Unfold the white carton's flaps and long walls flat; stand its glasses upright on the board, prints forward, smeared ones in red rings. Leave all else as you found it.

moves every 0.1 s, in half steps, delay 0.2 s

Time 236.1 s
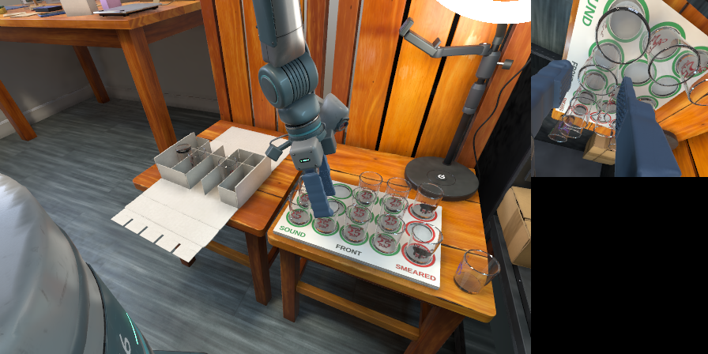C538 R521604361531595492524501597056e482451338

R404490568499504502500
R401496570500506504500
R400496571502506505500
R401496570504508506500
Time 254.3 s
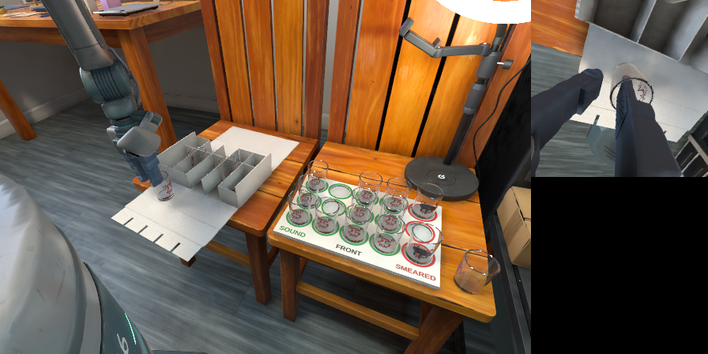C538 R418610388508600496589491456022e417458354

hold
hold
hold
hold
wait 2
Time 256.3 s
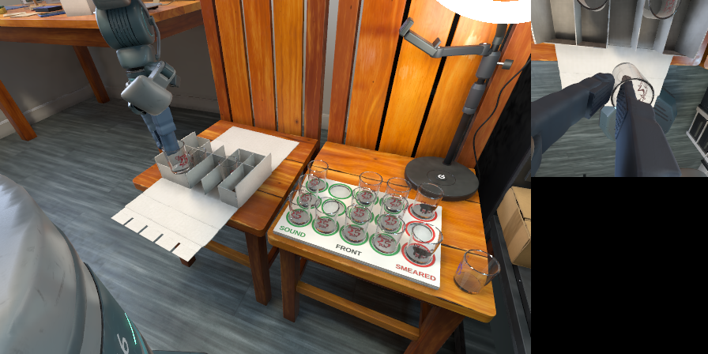C538 R439586385506599489571488431009e431438347

R622496478497556497500
R622498478499556497500
R623498480500556496500
R623496480500556496500
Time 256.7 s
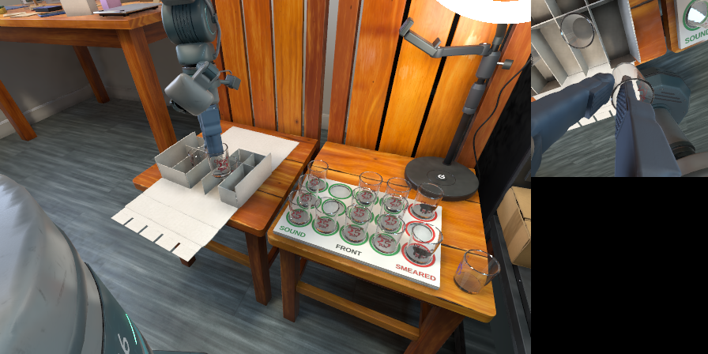C538 R465586380502599485537485408009e450439345

R621496479500554496500
R623498480501554496500
R623498480504554495500
R623498480504552495500
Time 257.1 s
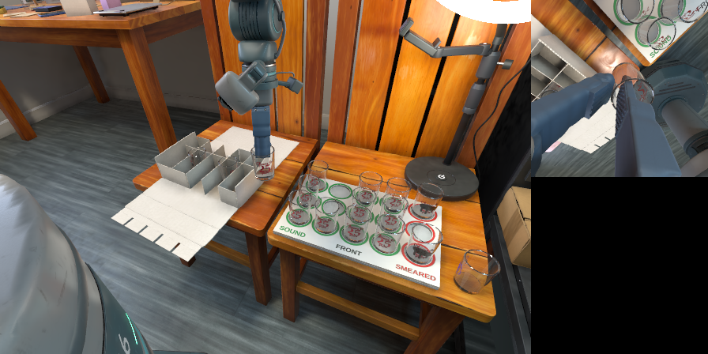C538 R491586376497599485497484401009e468441340

R620498481504550495500
R616504482504548495500
R591530485504536495500
R562556489504524495500
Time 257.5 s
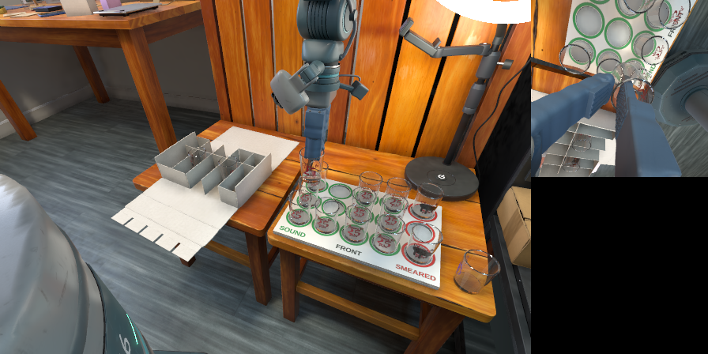C538 R517586372494599489459488410009e485446333

R527568495501512496500
R507562498
R498538499
hold
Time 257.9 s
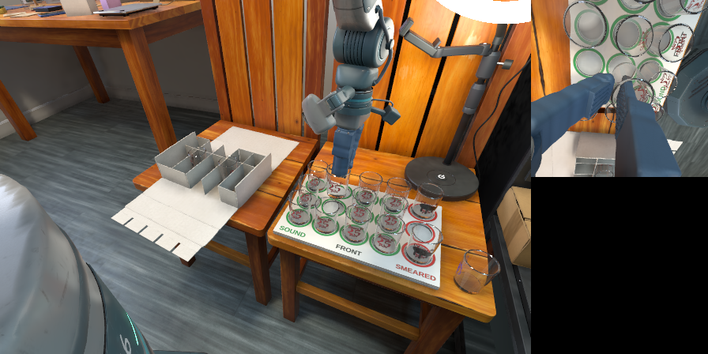C538 R529596371494599492445490417009e494457331

hold
hold
hold
hold
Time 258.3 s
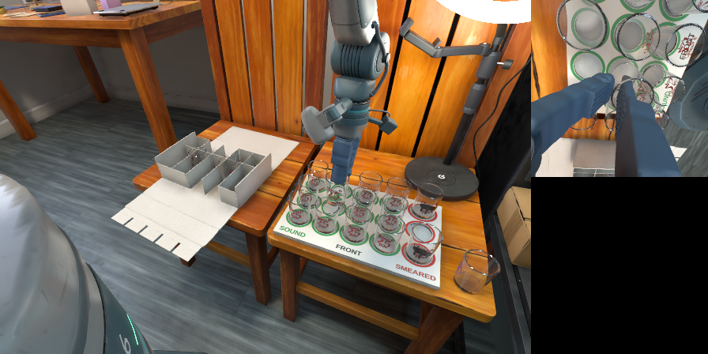C538 R529601371495600492445490417009e495461332

hold
R496496499
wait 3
R500518500502502505500
R501536503503506510500
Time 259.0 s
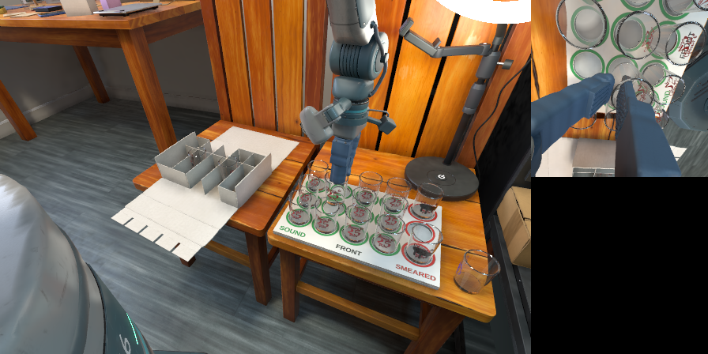C538 R528601371495600492445490417009e495461332

R502538501
R500520500
R499508497
hold
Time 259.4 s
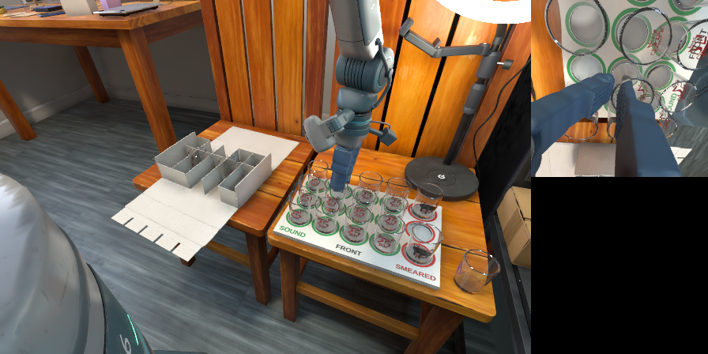C538 R529607371490599493444488418009e497467333

hold
R501498498500500500508
hold
hold
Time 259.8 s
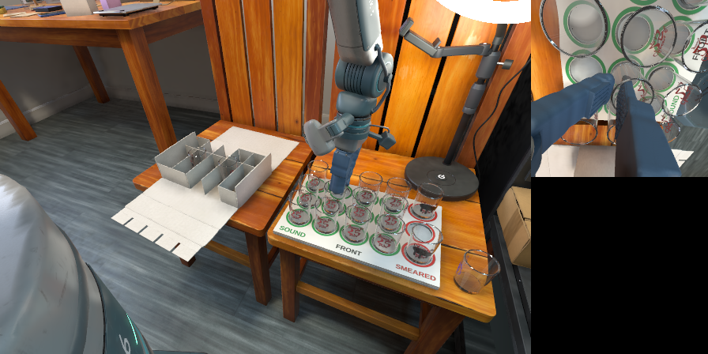C538 R529609371490599493444489418009e497468333

hold
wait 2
R497494497
R494486493
R493458495
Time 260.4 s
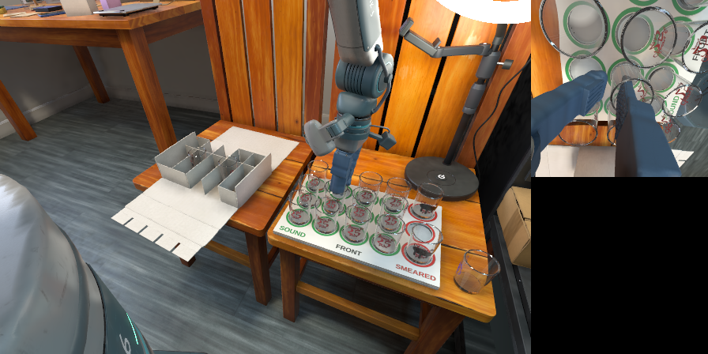C538 R529609371490599493444489418017e497469333

R489432502500494500500
R457434518500472500500
R416458535498450499500
R392480547498434499500
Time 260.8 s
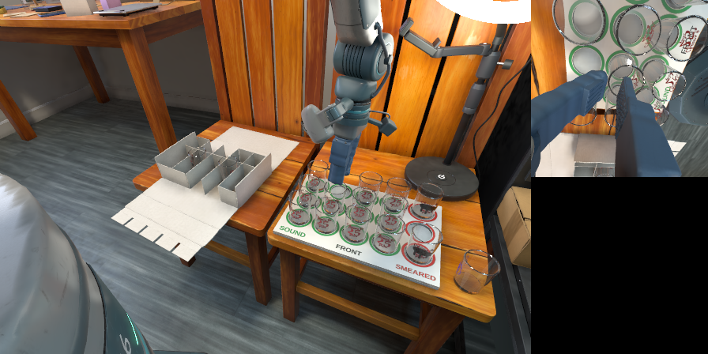C538 R527599371491599493447489416017e496461332

R387492551500428500500
R385498551500428500500
R385500551500428500500
R384500552503428499500
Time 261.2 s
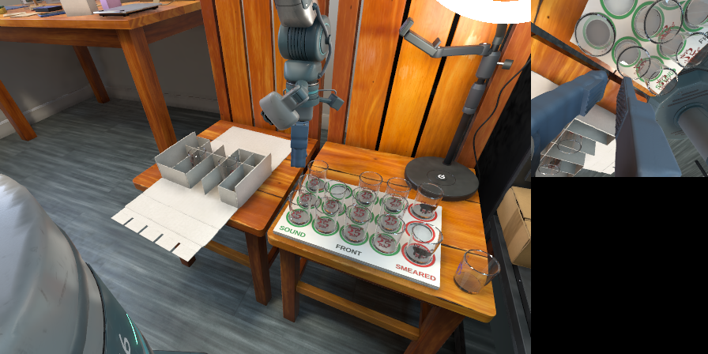C538 R504596381496599489492489401017e481454340

R384502552504428500503
R384506552504428500500
R390508553503430499500
R407510544503442499500
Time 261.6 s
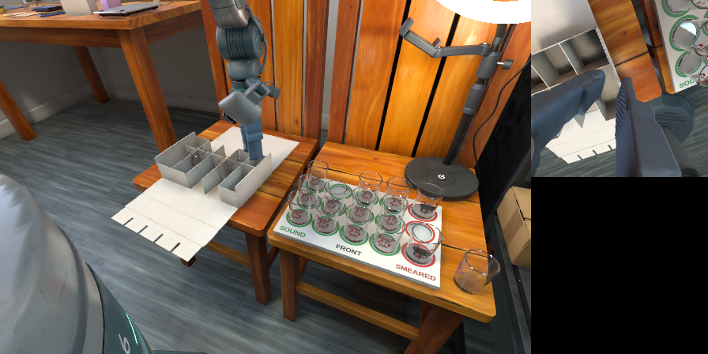C538 R479597393503599490544489411020e463453348

R430508531502456501500
R462504516502476501500
R487498506502492501503
hold
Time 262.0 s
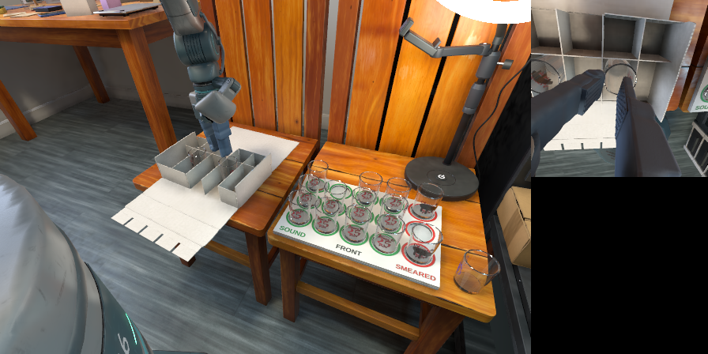C538 R461599401508599493575489434020e448456353

hold
R501498498
hold
hold
hold
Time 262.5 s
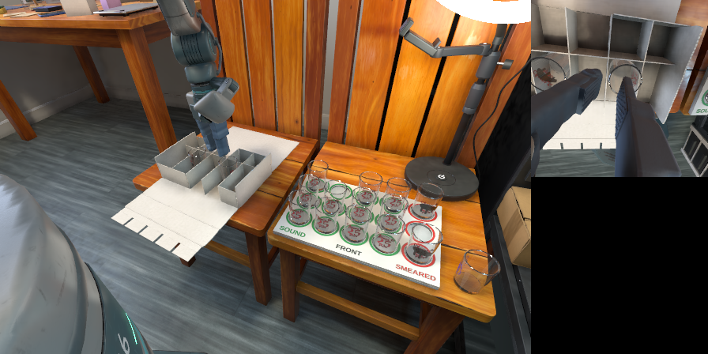C538 R461599402508599493576490435023e447456353

R503518499502502501500
R504540500
R503546499
R500536500
R497520501
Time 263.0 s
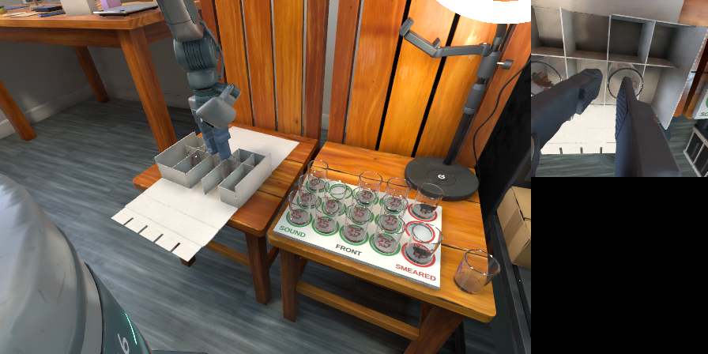C538 R461604402507600494575491434023e448460354

R495508502
hold
hold
R500496500500500500484
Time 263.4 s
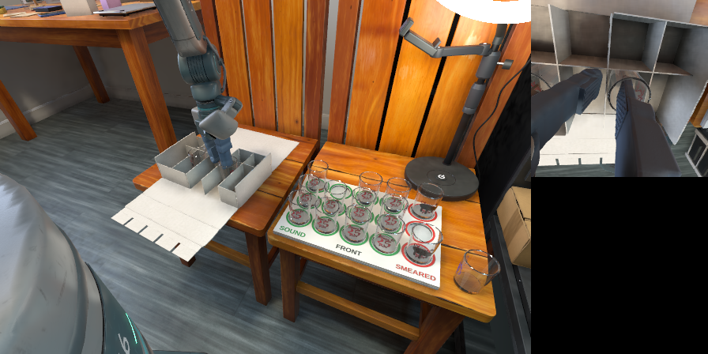C538 R461610402507600494575491434023e448465356

hold
hold
hold
hold
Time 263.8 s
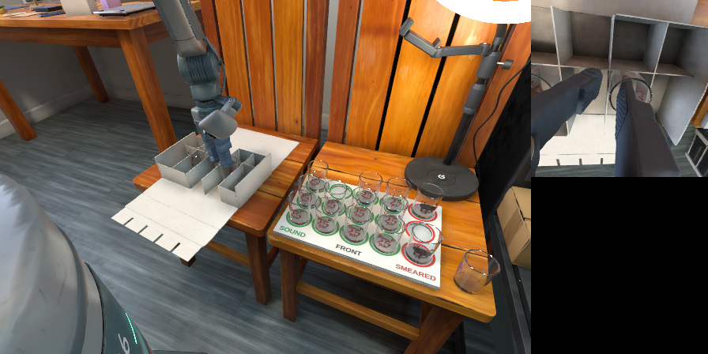C538 R461610403507600494575491434022e448465356

hold
hold
hold
R499462497
R499426497
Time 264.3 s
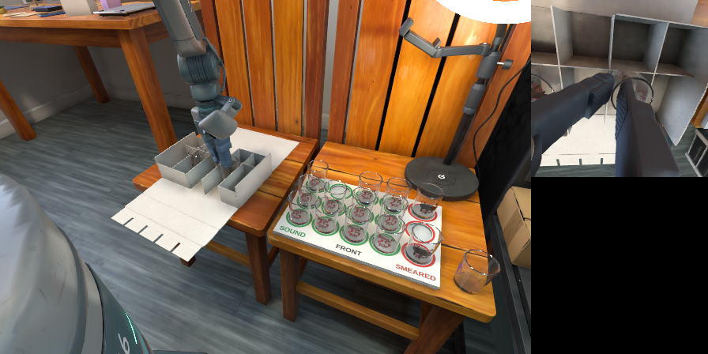C538 R461610403507600494575491434009e448465356

R500400500
R506398496500504500500
R531408490500518500500
R563428481497534501500
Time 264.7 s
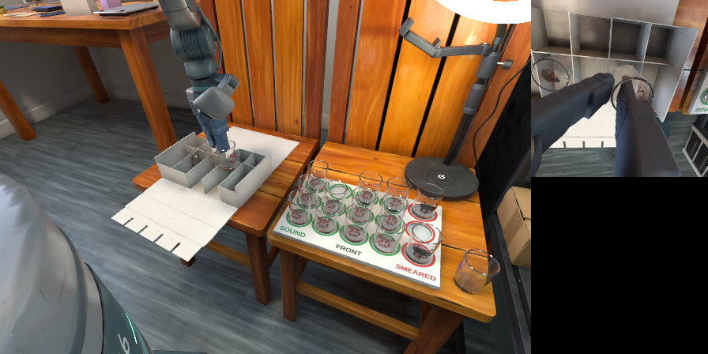C538 R461595403507600494575491434009e447455353

R593462475496550500500
R607490470496560500500
R615504468496564500500
R616502469498566499500
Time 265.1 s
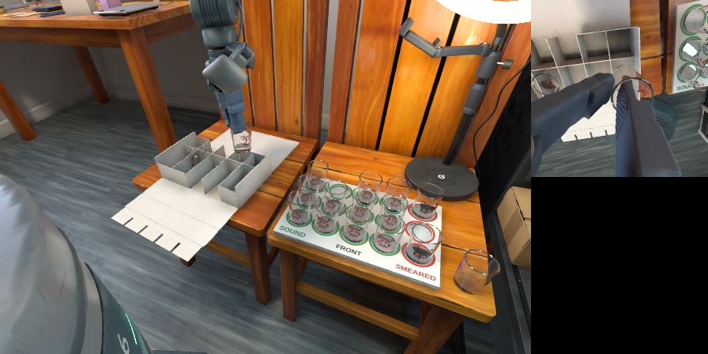C538 R476583399505599491553490416009e454444347

R616502469499564497500
R616502469499564497500
R616504469501562498500
R616504471501562498500
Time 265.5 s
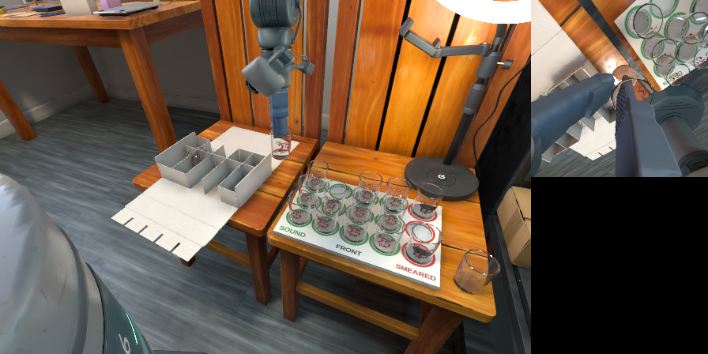C538 R501584392499599488509488401009e471449343

R616506471501560496500
R609512473501558496500
R583536478503544497500
R552560487503526497500
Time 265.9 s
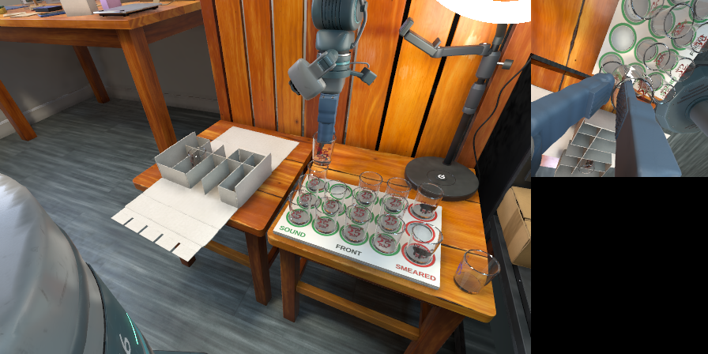C538 R523586387496599490469489406009e486456337

R522570493501512498500
R505560498
R499534497
hold
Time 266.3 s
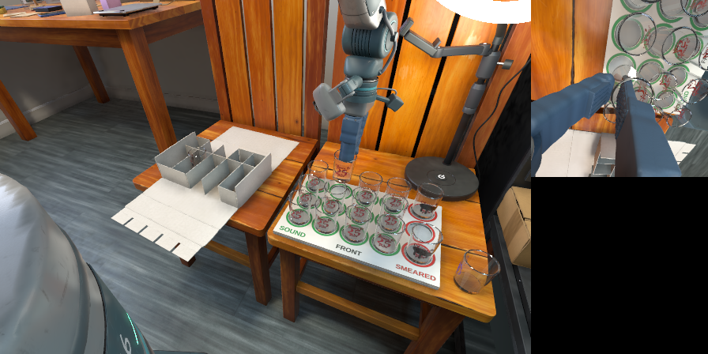C538 R536599384494599492447490416009e494468335

R498496499
hold
R498500499
R498516499499500497500
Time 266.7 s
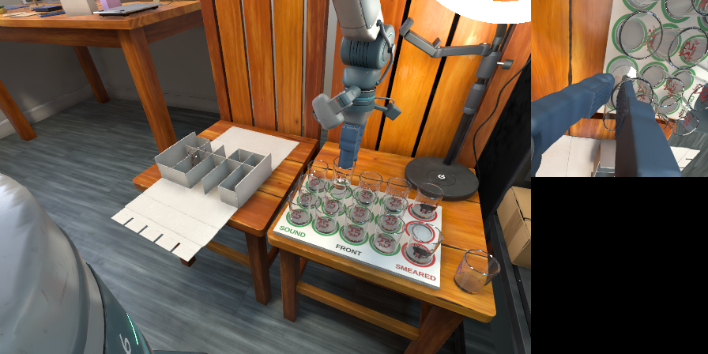C538 R535602384495600492448490415009e495472335

R498534499497500497500
R498534499
R498522499
R498508499501500498500
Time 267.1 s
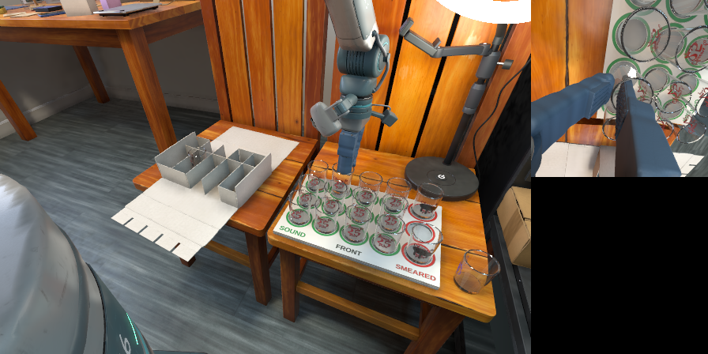C538 R535607384496599490448490415009e494476336

hold
hold
R499500497500500500508
hold
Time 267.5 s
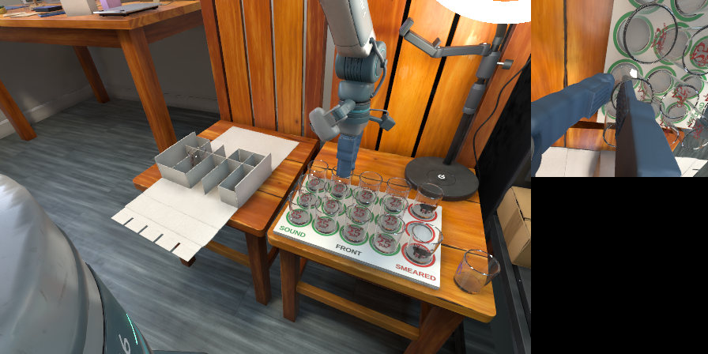C538 R535608385497599491447490416009e494479337

hold
hold
hold
hold
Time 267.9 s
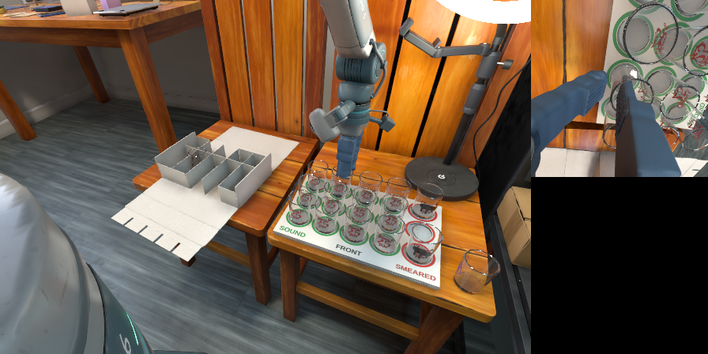C538 R535609385496599490447490416017e494479337

R497494497
R496488494
R496460494500502500500
R489432500500506500500
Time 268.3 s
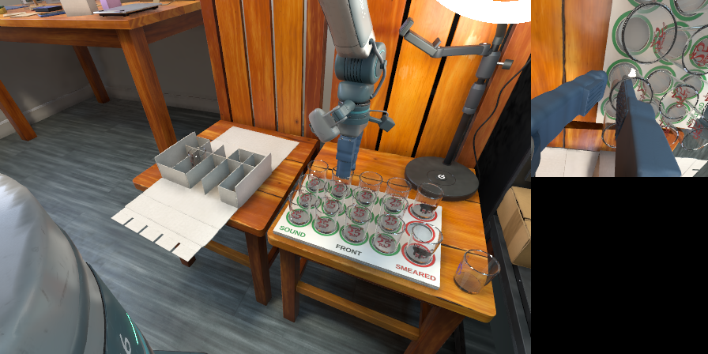C538 R535609384496599490447490416017e494478337

R457432512500526500500
R419454523499548497500
R394478531499562497500
R385492534499568497500
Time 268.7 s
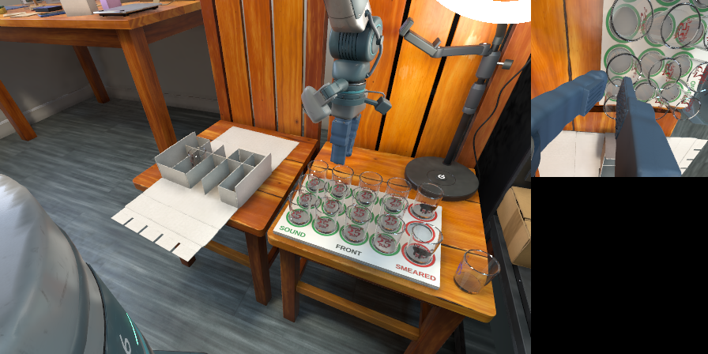C538 R529597386496600491437490423017e492468337

R383498533499570497500
R382498535500570496500
R380498534501570496500
R380498534503570497500
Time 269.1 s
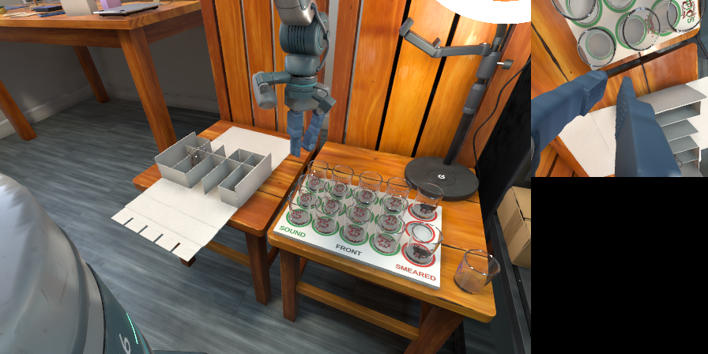C538 R505596393495600493408492463017e480460343

R382498535503570499500
R384498535504568500500
R384500535504568500500
R382502535504570500504
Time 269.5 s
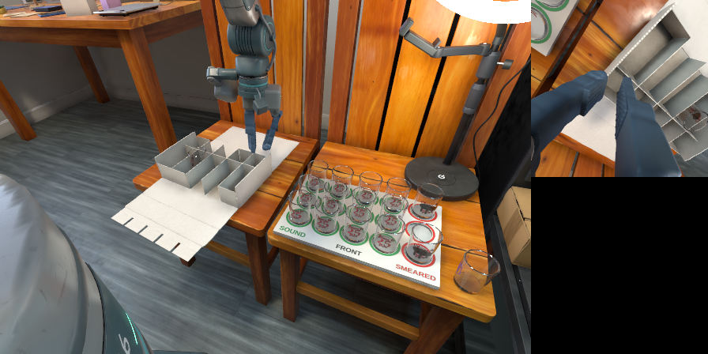C538 R479597401495600497401495513017e465456348

R382506535506570502500
R387508534507568503505
R407508527507556503500
R430506521505542504500
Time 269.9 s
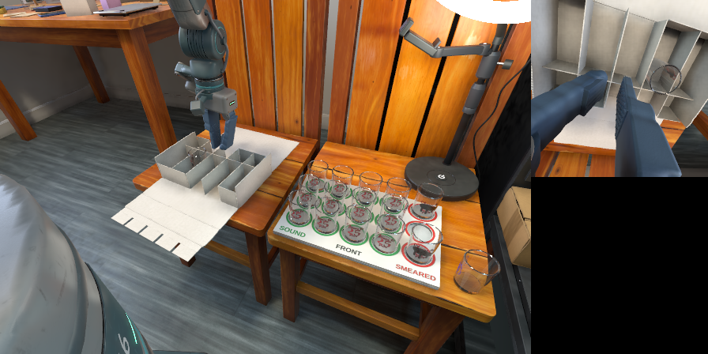C538 R454598408495600503420494559021e450455352

R463502512503524503500
R488498504
hold
hold
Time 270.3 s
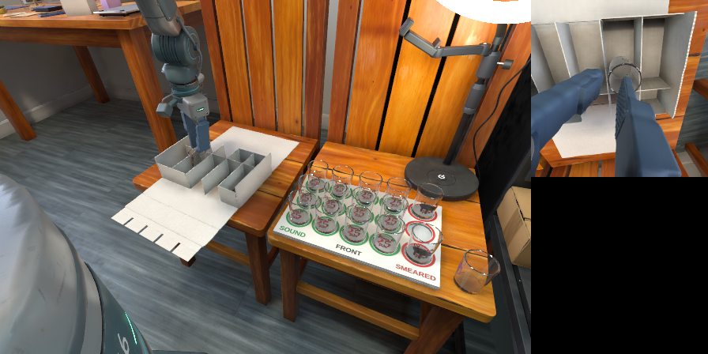C538 R442600412494600507438491578022e441456354

hold
hold
R500518496
R498540495
R498548495
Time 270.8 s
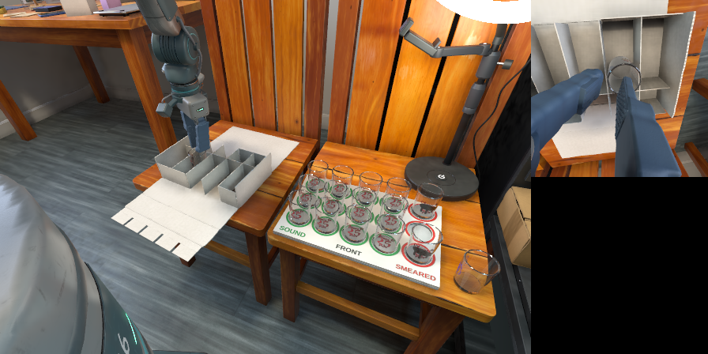C538 R442599412494600507438491578022e441456354

R501536498
R502520494
R505506493
hold
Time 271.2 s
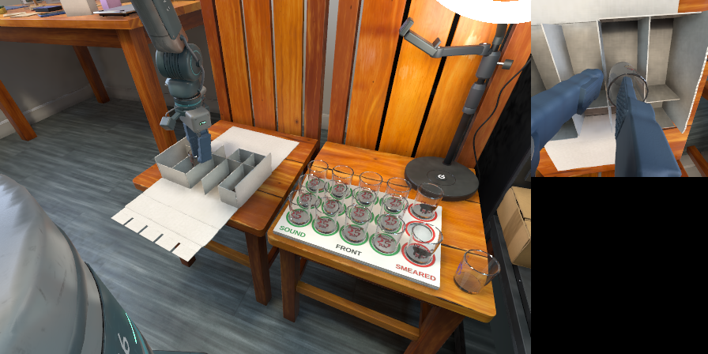C538 R442607412494600507438491578022e441464356

hold
R499498497
R499498497500498500485
hold
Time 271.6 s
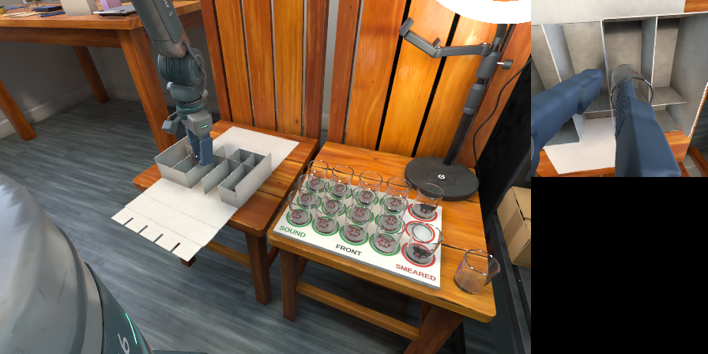C538 R443609411494600507438491578022e441464356

hold
hold
hold
hold
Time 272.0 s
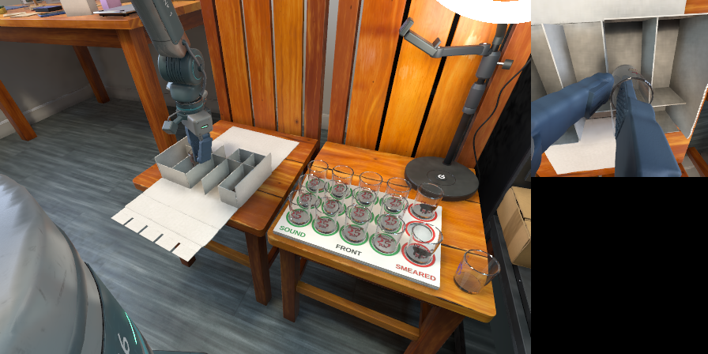C538 R442610411494600507437491577009e441464356

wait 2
R500462500
R500424500
R500396500
R502394494
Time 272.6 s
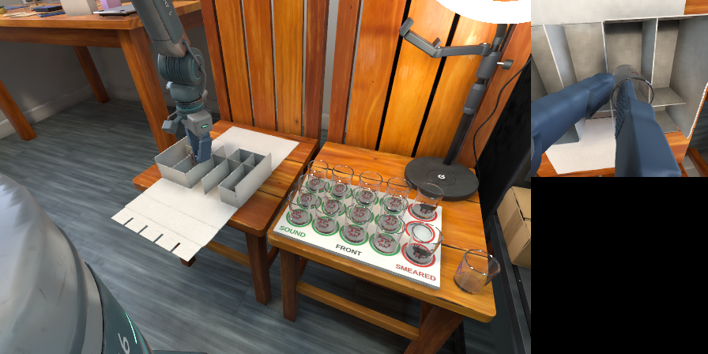C538 R442609411494600507437491577009e441462356

R517396489498498499500
R536406479496492499500
R569442464494486500500
R598480449491482501500
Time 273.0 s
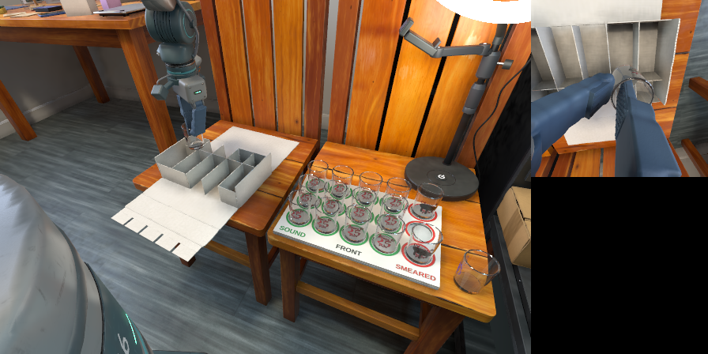C538 R444586410494600507437491577008e441445350

R610502441490480503500
R609504443492478503500
R609504443492478503500
R612504442494480504500
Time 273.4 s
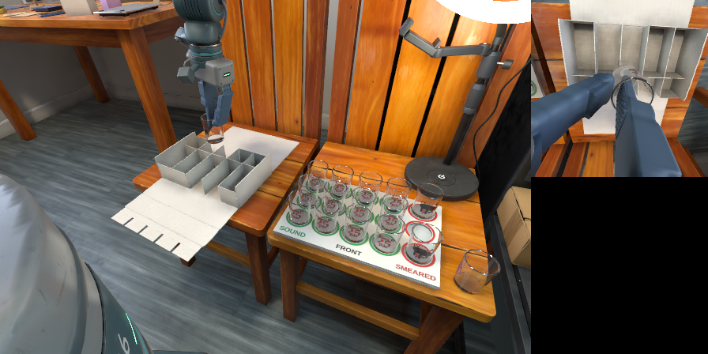C538 R462580401493600501428494569008e453439345

R611504444497480503500
R611506444497480503500
R609506443499480504500
R611504444500480504500
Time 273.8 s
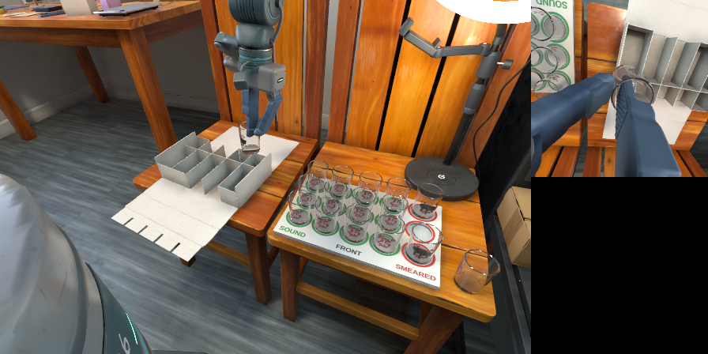C538 R486581389490599496418494557008e469441340

R609504443501480503500
R610506445501480503500
R610504445503480503500
R610504445506478502500
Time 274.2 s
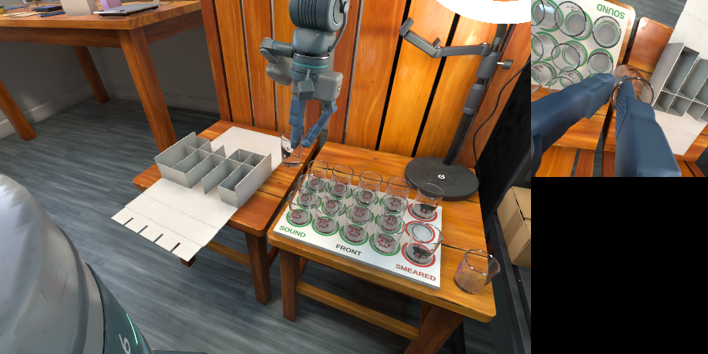C538 R510583378487599494411491544008e484444333

R610504445506478500500
R610504445507478498500
R610506445507478498500
R612506446507476498500
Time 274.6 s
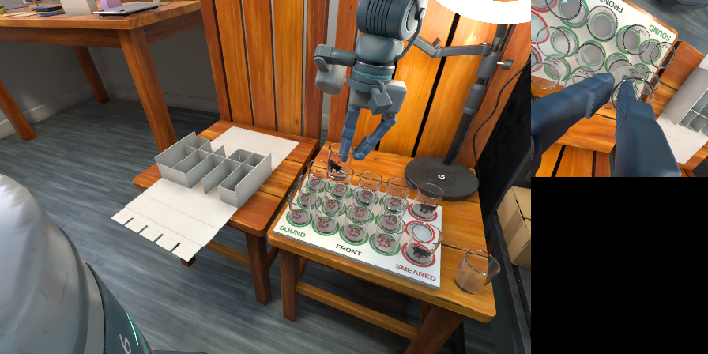C538 R534584366485599495405487529008e498449324

R612506446508476497500
R608510447508476495500
R585532457507480494500
R558556471504486495500
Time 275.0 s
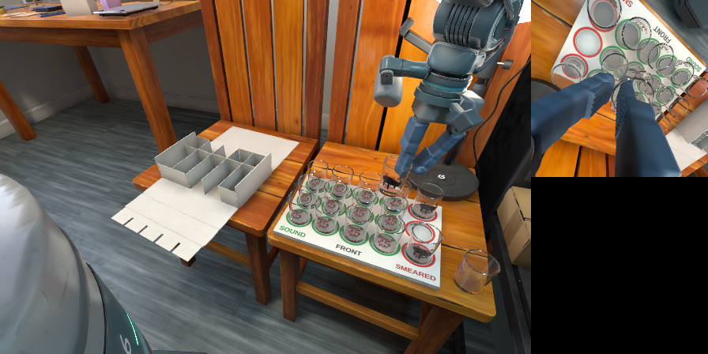C538 R558586355487599498402487511008e510457315

R526568486
R508560495
R497536501
hold
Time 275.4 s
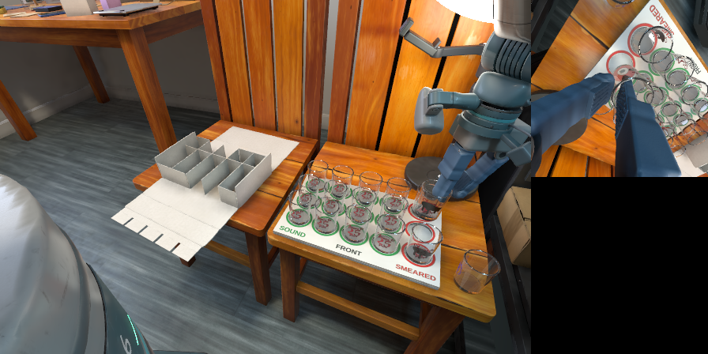C538 R571595348489599500401489500008e517471310

R498496499501500498500
hold
hold
R499516497
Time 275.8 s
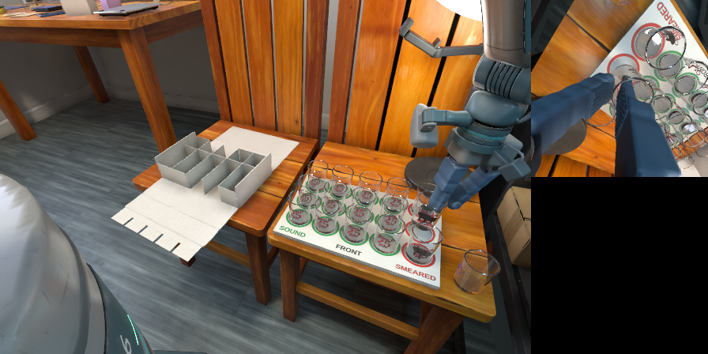C538 R571602348490599500401490500008e517474310

R500534496499502502500
R500534496
R499520497
R498506499
